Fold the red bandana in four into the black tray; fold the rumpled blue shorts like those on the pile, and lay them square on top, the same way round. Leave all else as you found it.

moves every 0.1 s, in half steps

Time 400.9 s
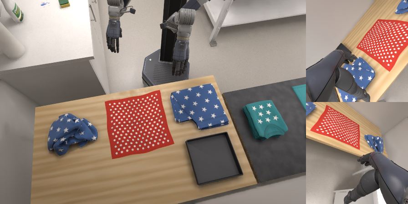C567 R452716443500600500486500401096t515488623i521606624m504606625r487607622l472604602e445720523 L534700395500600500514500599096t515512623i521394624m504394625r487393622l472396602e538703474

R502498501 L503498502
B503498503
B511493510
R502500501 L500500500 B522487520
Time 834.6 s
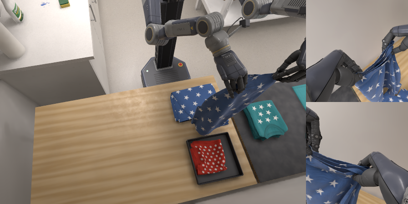C567 R579642330540587470521459411000t515545624i522558627m505558626r488546619l473584610e508660408 L614637338459590486513521597000t516461625i521449626m505451627r487453622l472451609e617640429

hold
hold
hold
hold
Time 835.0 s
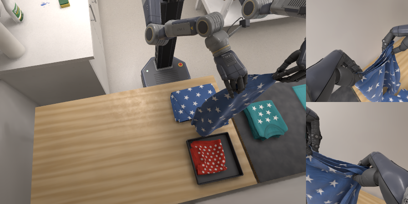C567 R579642330540587470521459411000t515545624i522558627m505558626r488546619l473584610e508660408 L614637338459590486513521597000t516461625i521449626m505451627r487453622l472451609e617640429

hold
R498500508502500501500 L498502508502500501500
R496504511503500502500 L498506512504500500500
R496510519508500502500 L496512519508500502500
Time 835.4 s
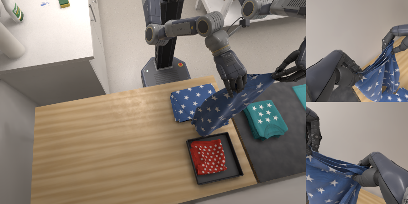C567 R579643331539587471522461411000t515545624i522558627m505558626r488546619l473584610e508660408 L614638339458590488513520597000t516461625i521449626m505451627r487453622l472451609e617641429

R496514523511498504500 L493518524510500503500
R495516529513498505500e495496497 L494522531513498505500
R492518535513498505500 L494524536516498504500
R491520536513498505500 L493522537514498503500
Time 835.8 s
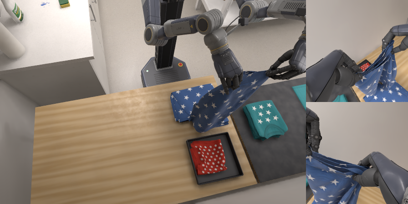C567 R578647336537591480524470408000t515545624i522558627m505558626r488546619l473584610e507661408 L613643344455589496512511599000t516461625i521449626m505450627r487453622l472451609e617646430

R492520539511498504500 L490522538511500504500
R491518541510498503500 L492522539510500503500
R491516541510500503500 L491520541510500503500
R492516539510500503500 L491518541508500502500
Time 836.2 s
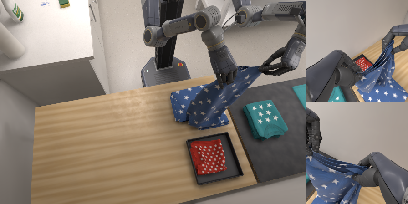C567 R576652345535593487525478406000t515545624i522558627m505558626r488546619l473584610e506665409 L611648353453588502511503599000t516461625i521449626m505450627r487453622l472451609e616654431

R491516541508498502500 L491516541508500502500
R491516541508498502500 L493516542508500502500
R491512541 L490514542506500501500
R491510536503500502500 L490512538503500502500
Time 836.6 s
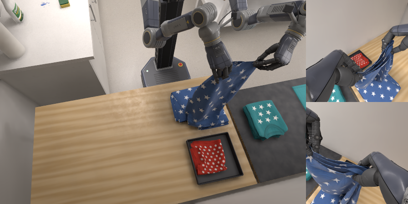C567 R575656354533594493526483405000t515545624i522558627m505558626r488546619l473584610e505669411 L609652362452587507510498599000t516461625i521449626m505450627r487453622l472451609e615661433

R491508532503500502500 L493508533
R493506524 L495506525503500499500
R496502516 L496504516503500499500
R497500510 L498500508
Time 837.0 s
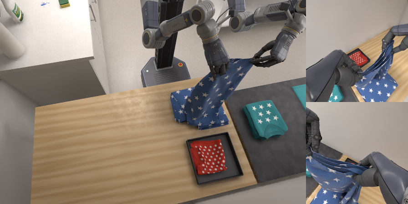C567 R573657358533594494526485405000t515545624i522558627m505558626r488546619l473584610e504672412 L608653366451587508510497599000t516460625i521449626m505450627r487453622l472451609e614665435

hold
L498498503
hold
hold
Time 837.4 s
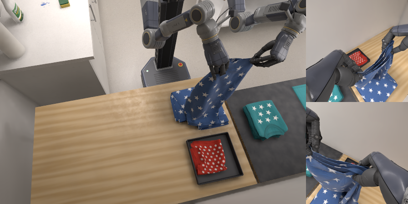C567 R573657359533594494526485405000t515545624i522558627m505558626r488546619l473584610e504672412 L608653366451587508510497599000t516460625i521449626m505450627r487453622l472451609e614665435

hold
hold
hold
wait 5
R497492501 L499492502
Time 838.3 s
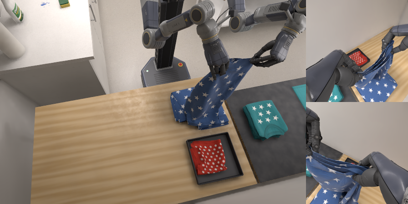C567 R573657359533594494526485405000t515545624i522558627m505558626r488546619l473584610e504672412 L608653366451587508510497599000t516460625i521449626m505450627r487453622l472451609e614665435

R499486497499500497500 L499484497499500497500
R498480492497500496500 L498476492496500495500
R497476489495500493500 L495468488495500493500
R494468485493500492500 L493460484493502492500
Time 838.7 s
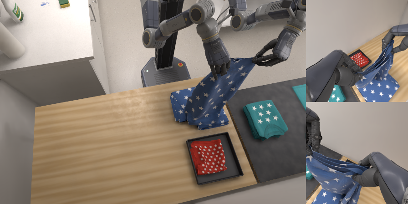C567 R574654356535593492526482405000t515545624i522558627m505558626r488546619l473584610e504670412 L608649364454589506510498599000t516461625i521449626m505450627r487453622l472451609e614661433

R495464481491500491500 L492452482490502490500
R494464478490502490500 L491452479488502489500
R492466477488504489500 L492454477488502489500
R492464477486504488500 L490454476486502488500
